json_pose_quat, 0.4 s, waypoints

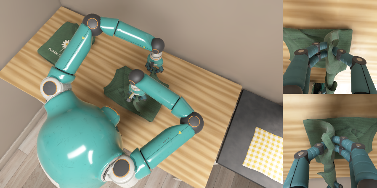R 342 16 979, 0 0 -100, -31 95 0, 3, tips 0 -10 143, 12 11 145, -12 10 145. L 525 78 980, 1 0 -100, 31 -95 0, 5, tips 0 12 143, 12 -11 145, -12 -10 145. Base. Camera 91 -283 1958, 26 28 -92, 74 -67 0
{"right": {"position": [0.342, 0.016, 0.979], "rotation": [0.001, -0.155, 0.988, -0.001], "gripper": 0.003, "thumb": [0.000, -0.010, 0.143], "index": [0.012, 0.011, 0.145], "middle": [-0.012, 0.010, 0.145]}, "left": {"position": [0.525, 0.078, 0.980], "rotation": [0.001, -0.988, -0.156, -0.004], "gripper": 0.005, "thumb": [0.000, 0.012, 0.143], "index": [0.012, -0.011, 0.145], "middle": [-0.012, -0.010, 0.145]}, "base": [0.000, 0.000, 0.000]}

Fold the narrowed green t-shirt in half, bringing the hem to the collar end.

{"right": {"position": [0.328, 0.053, 0.946], "rotation": [0.002, -0.159, 0.987, -0.001], "gripper": 0.000, "thumb": [0.000, 0.011, 0.132], "index": [0.012, -0.007, 0.137], "middle": [-0.012, -0.006, 0.138]}, "left": {"position": [0.510, 0.114, 0.946], "rotation": [0.002, -0.987, -0.160, -0.004], "gripper": 0.000, "thumb": [0.000, -0.010, 0.131], "index": [0.012, 0.006, 0.138], "middle": [-0.012, 0.007, 0.137]}}
